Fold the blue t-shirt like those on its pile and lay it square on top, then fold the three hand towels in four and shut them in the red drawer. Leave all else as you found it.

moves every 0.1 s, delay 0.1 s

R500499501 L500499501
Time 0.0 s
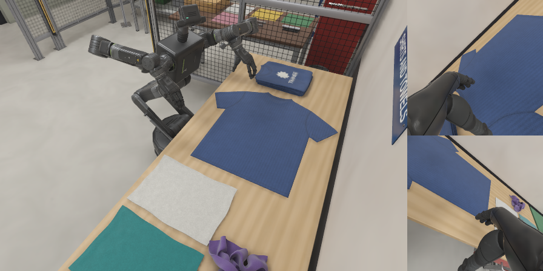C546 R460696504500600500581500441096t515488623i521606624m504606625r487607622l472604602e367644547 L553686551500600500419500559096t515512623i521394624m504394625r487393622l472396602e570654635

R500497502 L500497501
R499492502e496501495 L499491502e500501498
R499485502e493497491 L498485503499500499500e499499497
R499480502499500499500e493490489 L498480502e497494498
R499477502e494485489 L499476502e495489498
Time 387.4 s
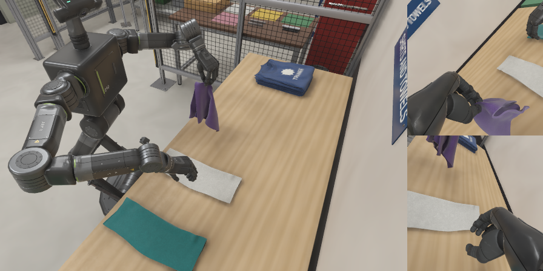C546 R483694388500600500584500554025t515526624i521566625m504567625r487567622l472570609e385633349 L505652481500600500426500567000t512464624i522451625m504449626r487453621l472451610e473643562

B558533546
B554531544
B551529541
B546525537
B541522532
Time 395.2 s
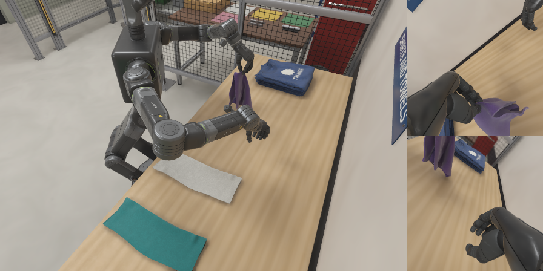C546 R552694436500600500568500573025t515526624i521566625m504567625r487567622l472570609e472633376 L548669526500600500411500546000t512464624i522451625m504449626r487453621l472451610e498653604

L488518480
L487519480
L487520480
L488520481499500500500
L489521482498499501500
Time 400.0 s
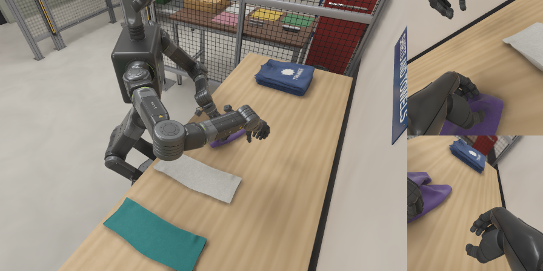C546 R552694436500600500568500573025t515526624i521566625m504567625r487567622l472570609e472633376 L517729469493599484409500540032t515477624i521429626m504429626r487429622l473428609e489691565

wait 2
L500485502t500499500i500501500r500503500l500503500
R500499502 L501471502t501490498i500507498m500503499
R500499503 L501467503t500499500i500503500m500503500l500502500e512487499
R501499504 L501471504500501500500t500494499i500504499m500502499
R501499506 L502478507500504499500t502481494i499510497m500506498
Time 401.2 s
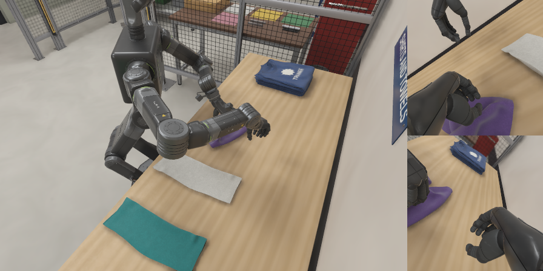C546 R553695440500600500567500574025t515526624i521566625m504567625r487567622l472570609e476633378 L519712475493599488416501554010t516463621i521440624m504436624r487432622l473430609e496682572

R502503521500499500500 L507493528502515498500
R502504523 L506493530502516498500
R502505525500499499500 L507494530502516499500e500481532
R502505526 L507495530502515499500e499481530
R503505526500499500500 L508496530502516498500
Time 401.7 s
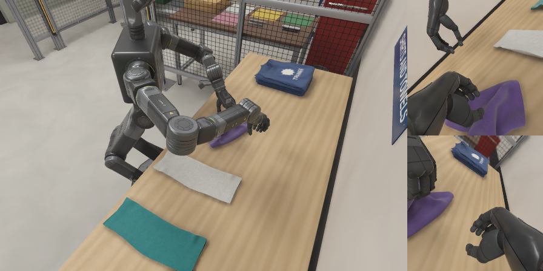C546 R555697451500600500566500575025t515526624i521566625m504567625r487567622l472570609e483634382 L523709489493600493435501576024t515473624i521434625m504433625r487432622l473430609e497674588

R503506526 L507497529502516498500
R503505526500499500500e517499514 L506498527501516499500
R503505526 L506499524501516499500
R504505526500499499500 L506500522500516499500
R504507525500498499500 L506500522500516499500
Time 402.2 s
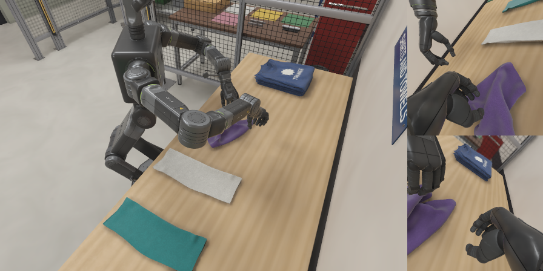C546 R557701464500600500565500576025t515526624i521566625m504567625r487567622l472570609e492634389 L527708503495600498460500592024t515473624i521433625m504433625r487432622l473430609e495667600

R504506525 L505500521500516498500
R504506526500499500500 L505500520500516498500
R504506526500499500500 L505502519500515499500
R505507527500498500500 L505503519500515499500
R505507526e516503522 L504503517500515499500
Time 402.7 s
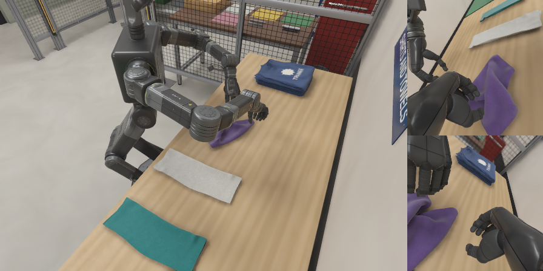C546 R560705478500600500563500577025t515526624i521566625m504567625r487567622l472570609e500637398 L531709514497600499488501599024t515473624i521433625m504433625r487432622l473430609e493664606

R505507526500499499500e515503522 L504503516500514499500
R505506525500499499500e514504522 L504504516500514499500
R504507525500499500500e512505521 L504505515500514499500
R504507524500499500500 L504504513500512499500
R504507523 L504505512501512499500
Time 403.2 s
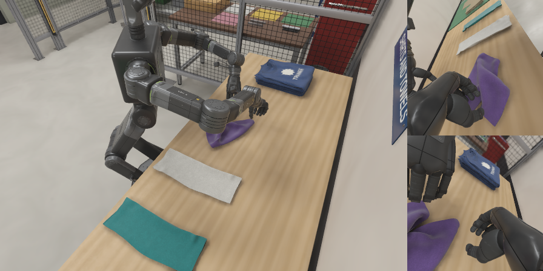C546 R563709492500600500561500579025t515526624i521566625m504567625r487567622l472570609e507639410 L534711523499600499514501599024t515473624i521433625m504433625r487432622l473430609e492664606

R504506522500499499500 L503506512501512499500
R504505520 L503505510500510499500
R502503512500499500500 L501502506500506500500
hold
hold
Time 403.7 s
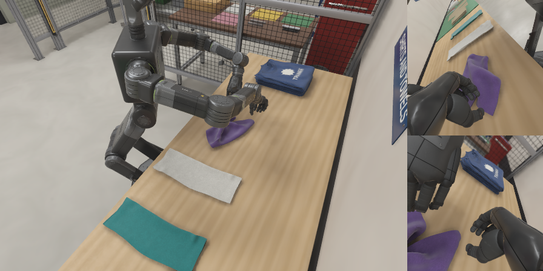C546 R565713502500600500560501580025t515526624i521566625m504567625r487567622l472570609e512642419 L536714529500600499532501595024t515473624i521433625m504433625r487432622l473430609e493664605

hold
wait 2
R499499499 L499499499
hold
L499499499
hold
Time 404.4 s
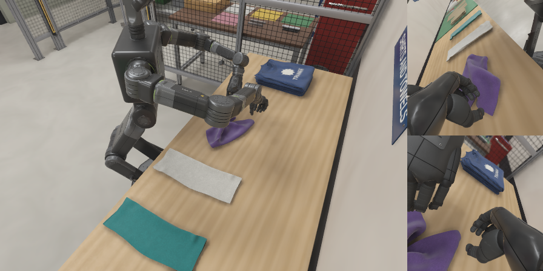C546 R565713502500600500560500580025t515526624i521566625m504567625r487567622l472570609e512642419 L536714528500600500532500595024t515473624i521433625m504433625r487432622l473430609e493664605

hold
L500508497500503500500
L500517495500506500500
L500523494500508500500
L500524494500509499500
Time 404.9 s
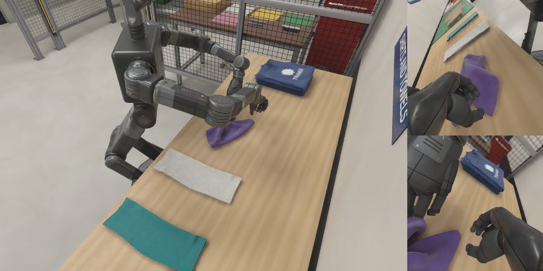C546 R565713502500600500560500580025t515526624i521566625m504567625r487567622l472570609e512642419 L536719527500600500538501593024t515473624i521433625m504433625r487432622l473430609e494666602

L499525495501510499500e506507485
L500524497501509499500e505506486
L500522499500506500500e502507488
L499519500500503500500
L499511500
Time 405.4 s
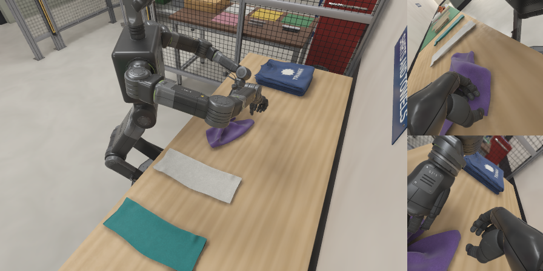C546 R566713502500600500560500580025t515526624i521566625m504567625r487567622l472570609e512642419 L536732525500600500551500586024t515473624i521433625m504433625r487432622l473430609e496670595

hold
R499499500 L499499500
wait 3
L499500500
L499502500
L499503500
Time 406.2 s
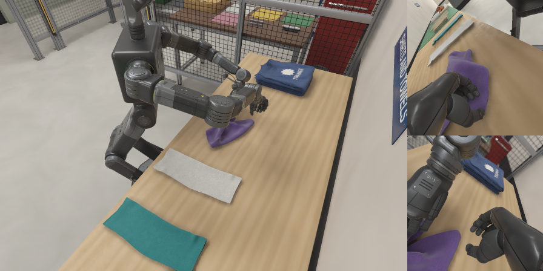C546 R566713502500600500560500580025t515526624i521566625m504567625r487567622l472570609e512642419 L536735525500600500551500586024t515473624i521433625m504433625r487432622l473430609e496671594

L499502500
L499502500
L499503500
hold
Li499499501
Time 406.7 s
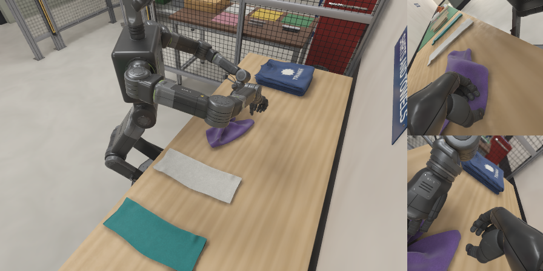C546 R565713502500600500560500580025t515526624i521566625m504567625r487567622l472570609e512642419 L536736525500600500551500586024t515473624i521434625m504434625r487432622l473430609e496672593

Lm500499501
hold
Li500498500m500498501
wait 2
Lt500495500i500504500m500504500r500505500l500505500
L499502500
Lt500495500m500505500r500505500l500505500
L499502500t500496500i500505500m500505500r500505500l500505500
Lt500496500r500505500l500505500
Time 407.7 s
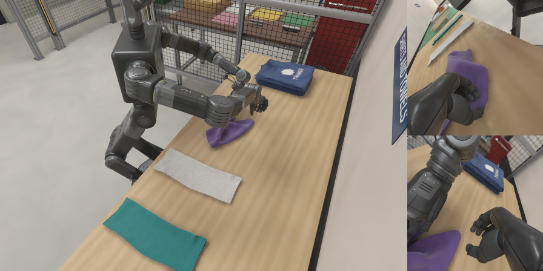C546 R565713502500600500560500580025t515526624i521566625m504567625r487567622l472570609e512642419 L536736525500600500551500586017t515469624i521437625m504437625r487437622l472435609e496672593

L498502500t500495500i500504500m500504500r500505500l500505500
Lt500495500i500505500m500504500r500506500l500505500
L498503500t500495500i500505500m500504500r500505500l500505500
Lt500494500i500505500m500504500r500506500l500505500
Lt500494500i500506500m500505500r500506500l500505500
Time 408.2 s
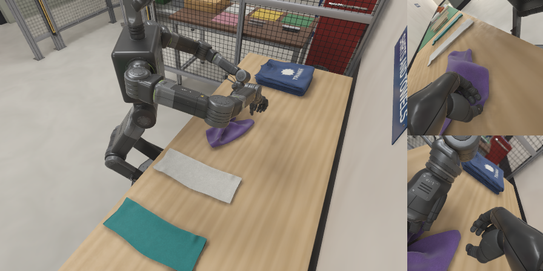C546 R565713502500600500560500580025t515526624i521566625m504567625r487567622l472570609e512642419 L536736524500600500551500586005t515464625i521443626m504443625r487445622l472443609e496672593

Lt500494500i500506500r500506500l500505500
L499502502t500492499i500506499m500505500l500505500
Li500507498m500505500
L499503502t500496499i500504499m500506500
Lt501488496i499507497m500503498l501501500
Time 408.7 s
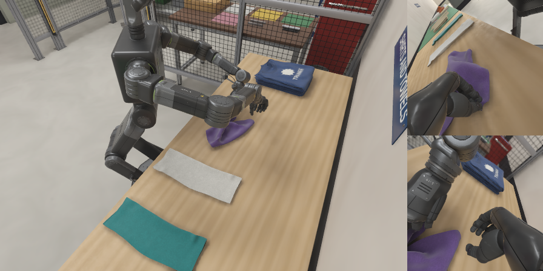C546 R565713502500600500560500580025t515526624i521566625m504567625r487567622l472570609e512642419 L536735524500600500551500586000t515461626i522448626m504448626r487452622l472450609e496672593

Lt503470488i498516494m501507496
Lt506455476i497523488m501511493
Lt507454472i496524487m501513492
Lt508462476i496520489m501513493
Lt508468478
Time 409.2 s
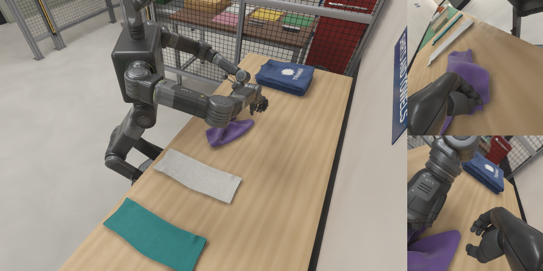C546 R565713502500600500560500580025t515526624i521566625m504567625r487567622l472570609e512642419 L536736524500600500551500586000t513446621i521455624m504449625r487453622l473451609e496672593

Li497520489
hold
hold
L499494502
L499486504
L498481506
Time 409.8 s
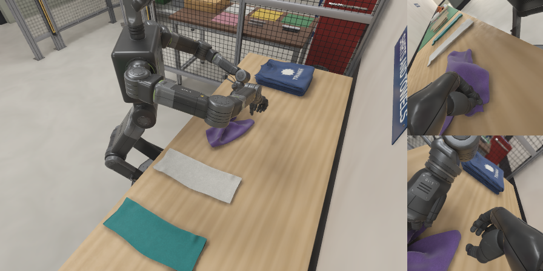C546 R565713502500600500560500580025t515526624i521566625m504567625r487567622l472570609e512642419 L536735524500600500551500586000t513445621i521454624m502450625r487453622l473451609e496672594

R499498500500502499500 L496481506500499500500t508469479
R498499501500507499500 L494484508500496500500
R497500502500512500500 L493486510500493500500
R496501504500514500500e502498504 L492488513500492500500t502508503i500498500m502501500r500497500l500496500
R496502505500515500500e502500505 L490489514500492501500t502509504i500497500m502500500
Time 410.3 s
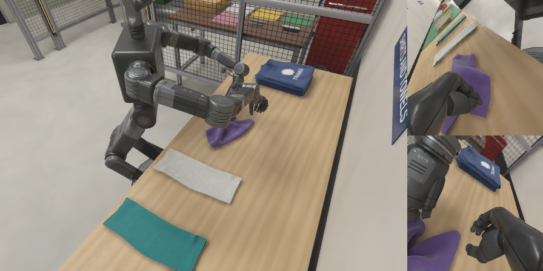C546 R565713502500600500567500574025t515526624i521566625m504567625r487567622l472570609e512642419 L534726528500600501546499589000t513445621i521454624m502450625r487453622l473451609e493669601

R494502507500515500500e502504507 L487491516500491501500t501508503i501498500
R493503508500515500500e502507508 L486491518500491500500t501503501i501500500m501502499
R493504508500515500500e502508509 L485493519500492500500t500506501i501499500m500502499
R494504508500514500500e502508509 L485495519500493500500t499509502i501498501m500501500
R493503509501512499500e503508512 L485496519500493500500t498509502
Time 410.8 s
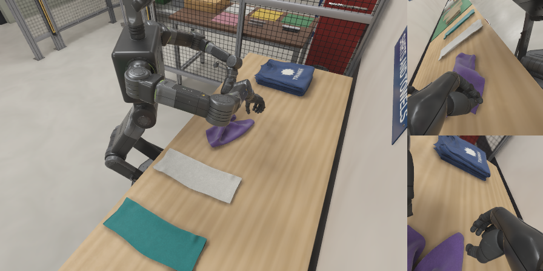C546 R563715506500600500585500553025t515526624i521566625m504567625r487567622l472570609e513644422 L528722537500600501532499595000t514447621i523452624m503449626r487450622l473447609e485666613

R493503508500511500500 L486498517500494500500t498507502i502497502m500501500
R496501504500507500500 L491498510t498507502
R498500501 L496499503500499500500t497507501
Lt497508501i502496501m500499500
Lm500499500
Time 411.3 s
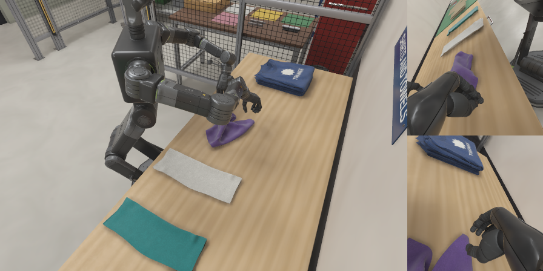C546 R561716509500600500592500539025t515526624i521566625m504567625r487567622l472570609e514647426 L523721545500600500524500597000t514448621i524453625m503450626r487450622l473447609e478665621

Lt496506501i502496501
hold
R498502499t500497500i500503500m500503500r500503500l501502500 Lt496508502i503494502m499498501r500498500l499498500
R498506499499500499500 Lt495517503i503487504m499490502r500491500l498491501
R497511499i500503500l500502500 Lt495527503i502478504m499484502r500483501l499484501
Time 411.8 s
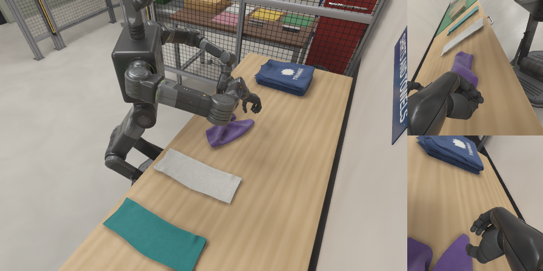C546 R560717509500600500592500539028t515525624i521568625m504569626r487569622l472571609e513647426 L523721544500600500524500597000t514450620i526450625m503450625r487449622l472446609e478665621

R496512499499499499500l500501500 L500498500t496526502i500480502m499484501r500481500l501484500
R496513499499499499500 L500497500t500516500i499486499m501487499r500488499l501489499
R497514500499500498500 L500496501t502507500i498494498m501492499l501493499
R497515500499500498500 L500496501t503502501i497499499m501496499r500498500
R497515499499500498500 L500496501t503500501i498500499m501499499
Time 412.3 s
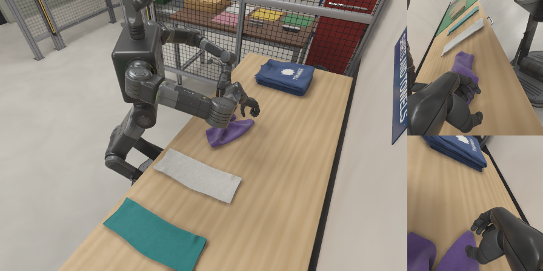C546 R559725509503600498592498540031t515524624i521570625m504570626r487570622l473572609e513651428 L523720545500600500524499597035t510479622i525428627m503429626r487429621l472427609e478664621

R497514499499500499500 L500496501i498501499
R497513499499500499500e500505505 L500495501t502499501m501500500
R497513499 L501495502i498500500
R498512499 L501494503
R498508499 L501495502t501499500i499500500
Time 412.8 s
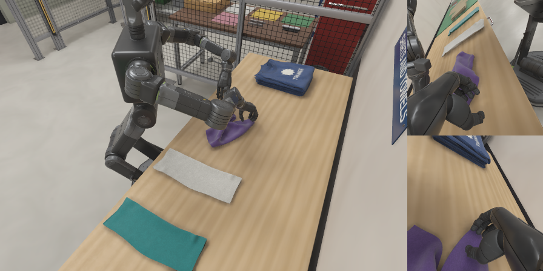C546 R558733509504600496592498540031t515524624i521570625m504570626r487570622l473572609e512655429 L524718546500600500524500597035t513478624i522428626m504429626r487428622l472426609e478663621

R499503499 L500496500
hold
Lt501499501i499500500
hold
Lt501500500
hold
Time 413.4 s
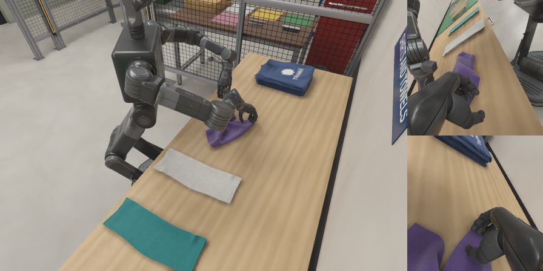C546 R558734509504600496592498540031t515524624i521570625m504570626r487570622l473572609e512657430 L524717547500600500524500597033t515477625i521429626m504429626r487428622l472426609e478663622

R499500499
R499502499
R499503499
R499503499
R499503499
R499503499
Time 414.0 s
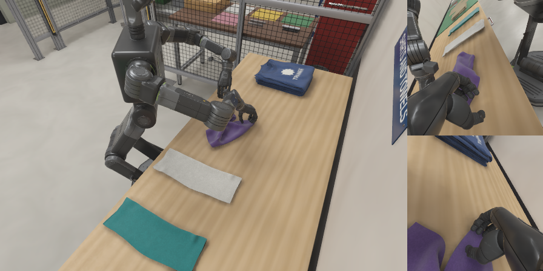C546 R558735509504600496592497540031t515524624i521570625m504570625r487570622l473572609e512658430 L524717547500600500524500597034t515478624i521429626m504429626r487428622l472426609e478663622

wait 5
Rm499500500
hold
Ri499501500
Rt501501501
hold
hold
Rt501504500i501498500m501497500r500497500l500497500
Rt501507499i501495500m501495500r500494500l500495500
hold
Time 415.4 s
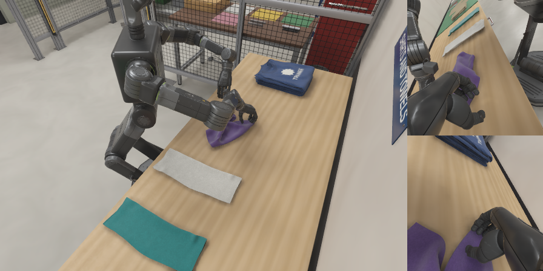C546 R558735509504600496592498540031t514524625i520570625m503569625r487570622l473572609e512658430 L524717547500600500524500597034t515478624i521429626m504429626r487428622l472426609e478663622

Rt501507500i500495500m500495500r500494500l500495500
Ri500495500m500495500r500494500l500495500
Rt500504500i500495500m500495500r500494500l500495500
Rt501507500i500495500m500495500r500494500l500495500
R500503498t501507499i500495500m500495500r500494500l500495500
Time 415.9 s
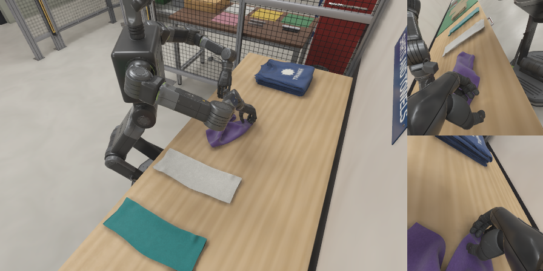C546 R558735509504600496592498540017t514529625i521562625m504562625r487560622l472563609e512658430 L524717547500600500524500597034t515478624i521429626m504429626r487428622l472426609e478663622

Rt501507499i500495500m500495500r500494500l500495500
Rt501507499i500494500m500495500r500494499l500495500
Ri500494500m500495500r500494499l500495500
Rt500506500i500494500m500494500r500494500l500494500
Rt500501500i500493499m500494500l500494500
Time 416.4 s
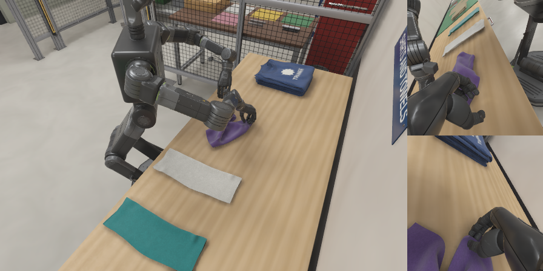C546 R558735509504600496592497540005t515535625i521555626m504555626r487551621l472556609e512658430 L524717547500600500524500597034t515478624i521429626m504429626r487428622l472426609e478663622

Ri500493498m500494499l501495500
Rt501513496i499492497m500496498
Rt503530488i498485494m501493496
Rt506544477i497477489m501489493
Rt507547473i497474486m501488492
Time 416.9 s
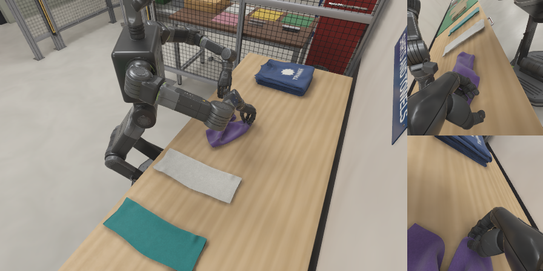C546 R559735509505600496592497540000t514536625i521551626m504550626r487547622l473549609e512658430 L524717547500600500524500597034t515478624i521429626m504429626r487428622l472426609e478663622

hold
hold
Rm502487493
hold
Rt507545473i497473486
hold
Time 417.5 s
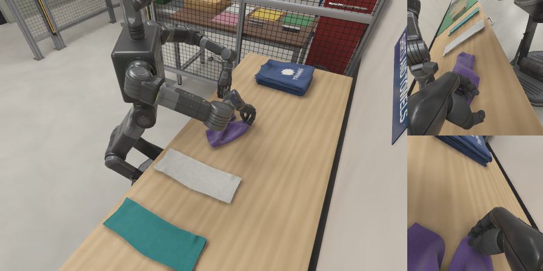C546 R558735509505600496592497540000t515539625i522551626m502549625r487547622l473549609e512658430 L524717547500600500524500597034t515478624i521429626m504429626r487428622l472426609e478663622

hold
Rt507545473i497473486m503487494
hold
Rm503487493
hold
hold
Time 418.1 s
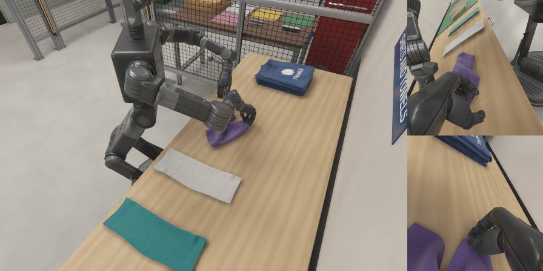C546 R558735509505600496592497540000t515539625i522551626m504550626r487547622l473549609e512658430 L524717547500600500524499597034t515478624i521429626m504429626r487428622l472426609e478663622

hold
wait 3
R499495498
R500488497
R502483497 L500499498
R503482497 L500499497
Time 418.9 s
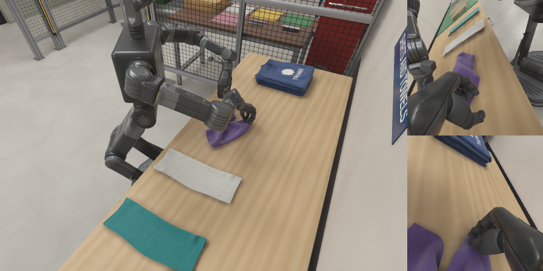C546 R559733508504600496592498540000t515539625i522551626m503549626r487547622l473549609e512657429 L524717547500600500524500597034t515478624i521429626m504429626r487428622l472426609e478663622

R504483496500499500500 L500499495500501500500
R506485495500497500500 L501500494500502500500
R508488493501496501500 L504501489500504500500
R511489490501495502500 L507502484500505500500
R514489488501495502500e501486493 L509503478500505500500
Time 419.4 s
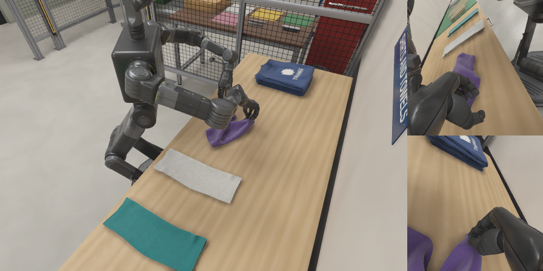C546 R562725506504600497590498543000t515539625i522551626m503549626r487547622l473549609e512652426 L525718544500600500527500596034t515478624i521429626m504429626r487428622l472426609e480664619

R515490487501495501500e500487493 L510505475500506500500e520503478
R513491487502495501500e499491492 L511506475500506500500
R511492488502495502500e499491493 L511506477500505500500
R509493489501495502500 L508507480499505500500
R507493492500495501500 L507508484499505499500
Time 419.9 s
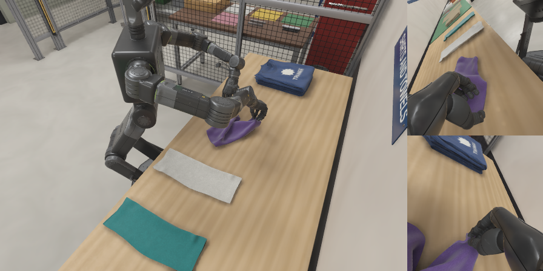C546 R569721500501600499586500551000t515539625i522551626m503549626r487547622l473549609e512646422 L531721532499600500537500593034t515478624i521429626m504429626r487428622l472426609e490666607

R505494494500496500500 L505511488498504499500
R503494496 L504514490498502499500
R502495496500498500500 L503516492498502499500
R501495496500498500500 L503516493498502499500
R501496497500498500500 L503516495498502499500
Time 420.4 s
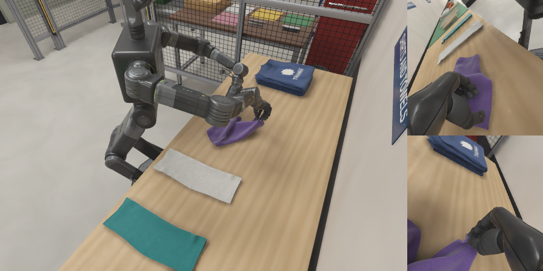C546 R572718497500600500582500557000t515539625i522551626m503549626r487547622l473549609e512643421 L534728525500600497543503590034t515478624i521429626m504429626r487428622l472426609e493670599

R500496498500498500500 L502515496498502499500
L500509498
hold
hold
hold
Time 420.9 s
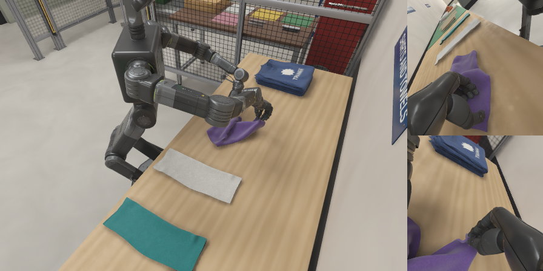C546 R572717496500600499581500559000t515539625i522551626m503549626r487547622l473549609e512642420 L536734523501600495545504589034t515478624i521429626m504429626r487428622l472426609e493673596

hold
hold
R498499501
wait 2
L499500500
hold
L499499500
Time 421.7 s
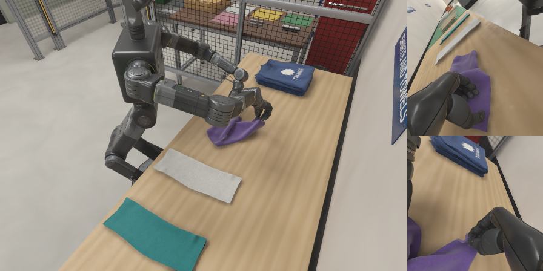C546 R572717496500600499581501559000t515539625i522551626m503549626r487547622l473549609e512642420 L536734523501600495545504589034t515478624i521429626m504429626r487428622l472426609e493673596

hold
L499500500
L499501500
L499502500
L499503500
L499503499
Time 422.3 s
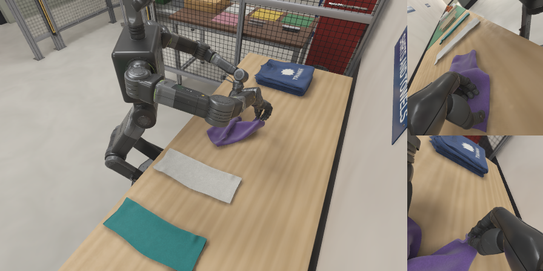C546 R572717496500600499581500559000t515539625i522551626m503549626r487547622l473549609e512642420 L536735523501600495545504589034t515478624i521429626m504429626r487428622l472426609e493674596

L499503499
L499504500
Li500501500
R500500500 L499503500
Lt499499500
L498502500m500500499
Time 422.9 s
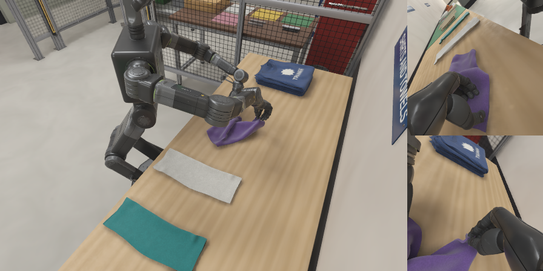C546 R572717496500600499581500559000t515539625i522551626m503549626r487547622l473549609e512643420 L536736523501600495545504589034t516478624i521429626m504429626r487428622l472426609e493674595

Li501500499
Lt499499501
hold
Lt499498500r500502500l500502500
Lt500492498i499504500m500502500r500506500l500506500
L499503500t501487497i499507500m500504500
Lt501490498i499505500m500503500
